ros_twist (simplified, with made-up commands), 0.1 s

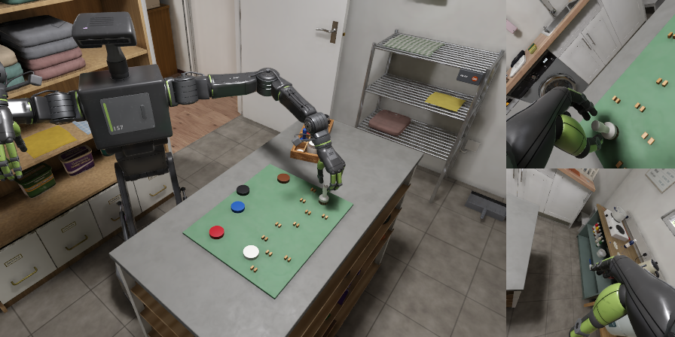R 412 -271 381, 0 0 -100, 100 0 0, 96, tips 15 -12 123, 21 106 124, 4 106 125, -13 107 122, -28 104 102. L 477 615 97, 0 0 -100, -97 -25 0, 32, tips 15 -23 124, 24 -70 125, 6 -70 125, -10 -41 66, -21 -39 59. Base. Camera 1272 53 908, -74 26 -62, 34 94 0

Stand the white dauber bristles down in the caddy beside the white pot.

right_twist: {linear: {x: 0.000, y: 0.000, z: 0.000}, angular: {x: 0.00, y: 0.00, z: 0.00}}
right_gripper: {position: 0.096}
right_thumb: {thumb_x: 0.000, thumb_y: 0.000, thumb_z: 0.000}
right_index: {index_x: 0.000, index_y: 0.000, index_z: 0.000}
right_middle: {middle_x: 0.000, middle_y: 0.000, middle_z: 0.000}
right_ring: {ring_x: 0.000, ring_y: 0.000, ring_z: 0.000}
right_little: {little_x: 0.000, little_y: 0.000, little_z: 0.000}
left_twist: {linear: {x: -0.002, y: 0.006, z: -0.049}, angular: {x: 0.00, y: 0.00, z: 0.00}}
left_gripper: {position: 0.026}
left_thumb: {thumb_x: 0.001, thumb_y: -0.026, thumb_z: 0.000}
left_index: {index_x: 0.000, index_y: 0.035, index_z: 0.000}
left_middle: {middle_x: 0.000, middle_y: 0.035, middle_z: 0.000}
left_ring: {ring_x: 0.000, ring_y: 0.000, ring_z: 0.000}
left_little: {little_x: 0.000, little_y: 0.000, little_z: 0.000}
cmd_vel: {linear: {x: 0.000, y: 0.000}, angular: {z: 0.00}}
